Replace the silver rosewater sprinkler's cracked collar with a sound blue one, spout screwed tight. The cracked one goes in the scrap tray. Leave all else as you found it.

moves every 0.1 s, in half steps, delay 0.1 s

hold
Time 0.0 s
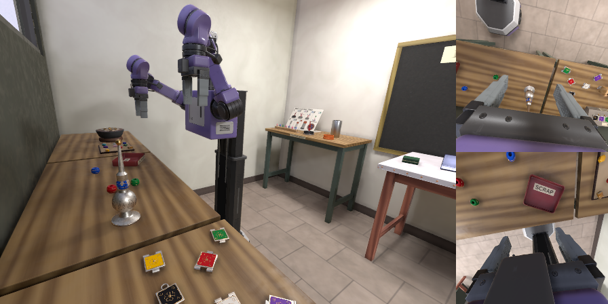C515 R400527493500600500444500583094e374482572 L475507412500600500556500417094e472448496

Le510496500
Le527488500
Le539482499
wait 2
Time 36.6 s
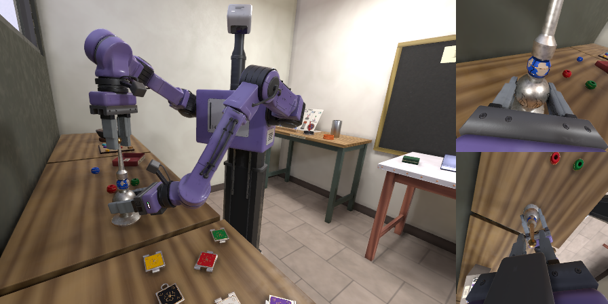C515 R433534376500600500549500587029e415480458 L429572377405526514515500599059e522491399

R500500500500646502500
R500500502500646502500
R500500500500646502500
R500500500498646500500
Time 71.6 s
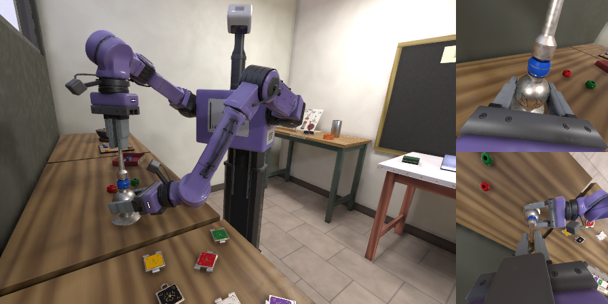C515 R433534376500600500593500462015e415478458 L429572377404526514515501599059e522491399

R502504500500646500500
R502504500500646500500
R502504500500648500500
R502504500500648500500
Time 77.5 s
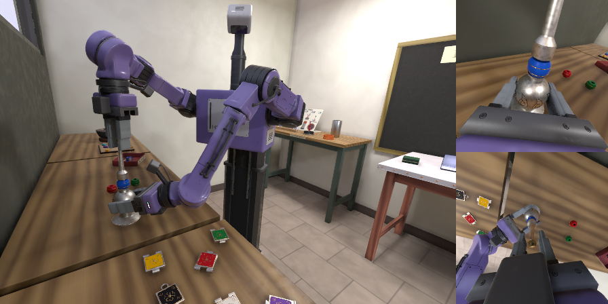C515 R433535376500600500410500544028e415480458 L429572377405526514515500599059e522491399

R500498502500514500500
R500498502500532500500
R500498502500552500500
R500498500500586500500e504494501
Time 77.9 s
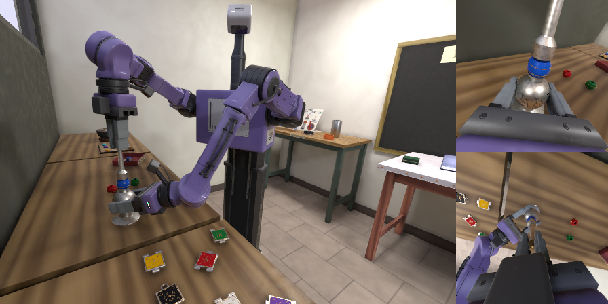C515 R433535376500600500415500552015e415480458 L429572377405526514515500599059e522491399

R500500500500614500500
R500500500500634500500
R501500502500642500500
R500500502500644500500
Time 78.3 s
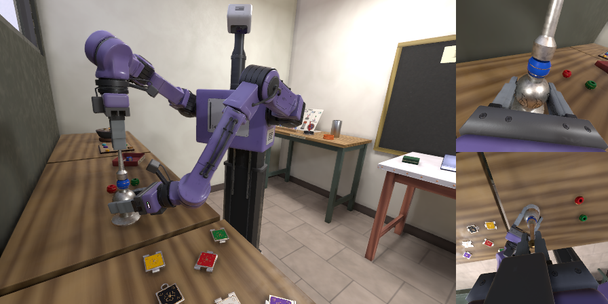C515 R433535376500600500461500592015e415479458 L429572377405526514515500599059e522491399

R500498502500646500500
R500498502500646500500
R502498500500646500500
R502500500500646500500
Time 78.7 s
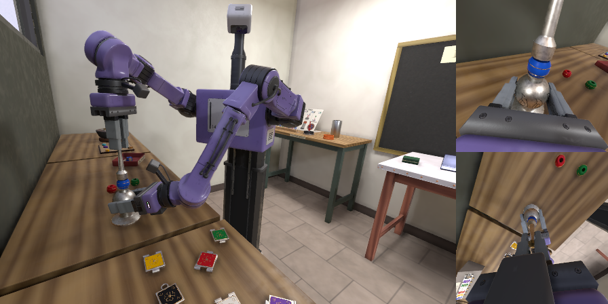C515 R433535376500600500540500591015e415479458 L429572377405526514515500599059e522491399

R502500500500646500500
R500500502500646500500
R500498502500644500500e506492501
R500498502500644500500
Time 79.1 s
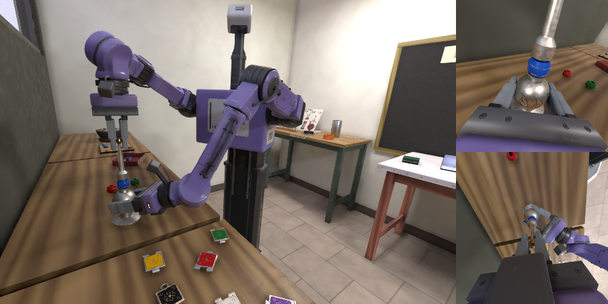C515 R433535376500600500594500533015e415479458 L429572377405526514515500599059e522491399

R500498502500646502500
R502498500500646502500
R502500500500646502500
R500500500500646500500
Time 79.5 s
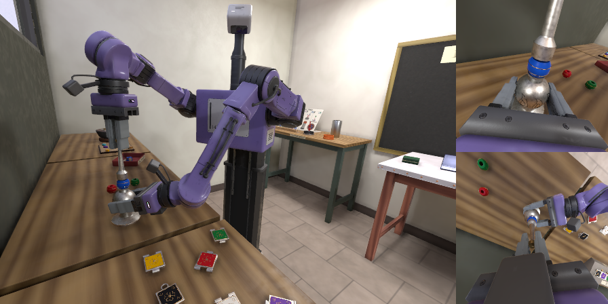C515 R433535376500600500589500454015e416478459 L429572377404526514515500599059e522491399

R500500502500646500500
R500498502500646500500
R500498502500646500500
R500498502500646500500
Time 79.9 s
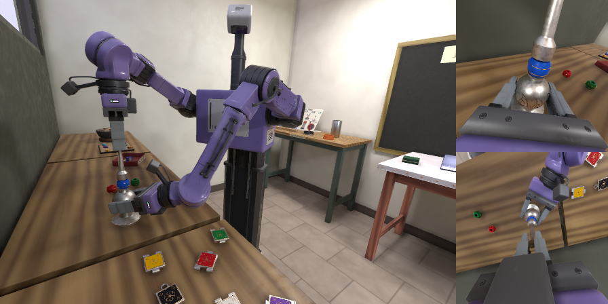C515 R433535376500600499527499404015e416478459 L429572377405526514515500599059e522491399

R502500500500646500500
R502500500500646500500
R502500500500644500500
R500498500500644500500
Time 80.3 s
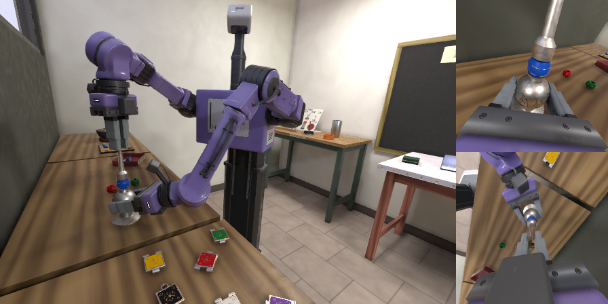C515 R433535376500600500449500414015e416478459 L429572377405526514515500599059e522491399

R500498502500646500500
R500498502500646500500
R500500502500638500500
R500500500500600500500
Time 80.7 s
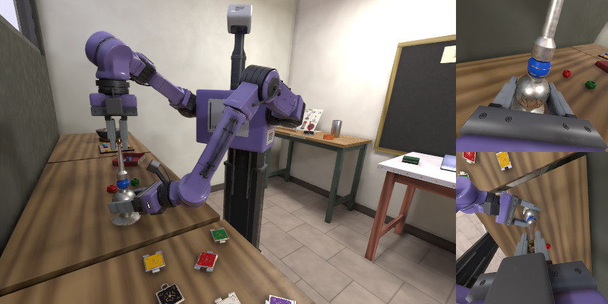C515 R433535376500600500402500478015e416478459 L429572377405526514515500599059e522491399

R500500500500556500500
hold
hold
hold
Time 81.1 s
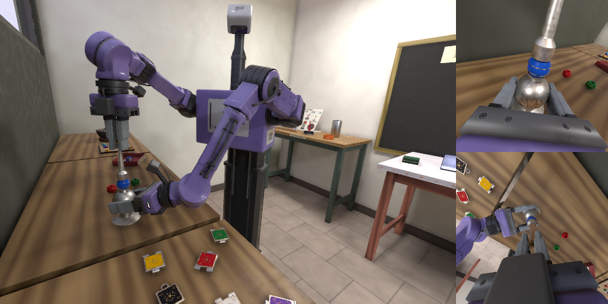C515 R433535376500600500401500512015e416478458 L429572377405526514515500599059e522491399

hold
R501498502500494500513
R501498502500486500500
R501498502500468500500
R500500500500448500500
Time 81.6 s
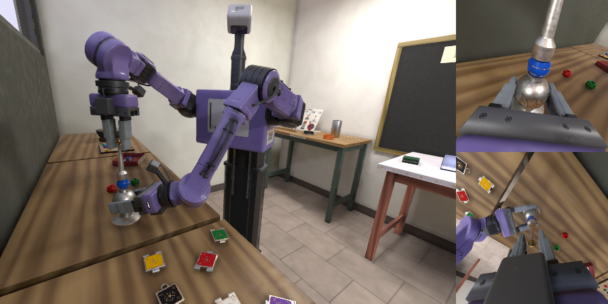C515 R433535376500600500400500508028e416478459 L429572377405526514515500599059e522491399

R500500500500416500500
R500500500500386500500
R502498500500366500500
R502498500500358500500
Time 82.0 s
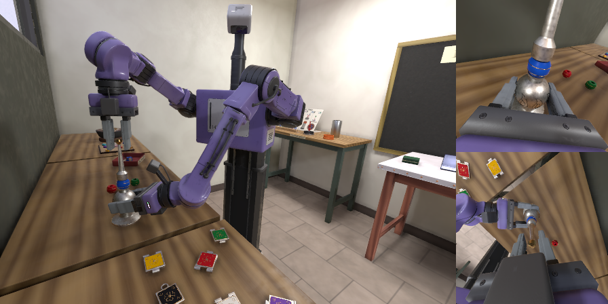C515 R433535376500600500408500461028e416478458 L429572377405526514515500599059e522491399

R502498500500356500500
R500500502500354500500
R500500502500354500500
R500500502500354500500
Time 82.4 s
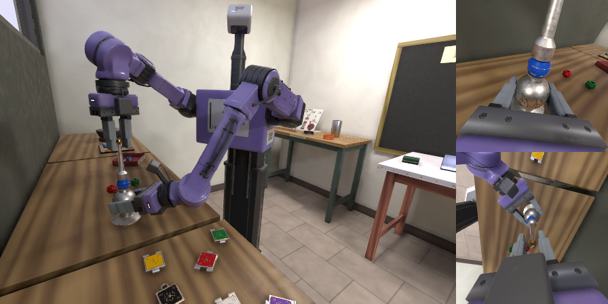C515 R433535376500600500464500407028e416479458 L429572377404526514515500599059e522491399

R502500500500354500500e504496501
R502498500500354500500
R502498500500354500500
R500498500500354500500
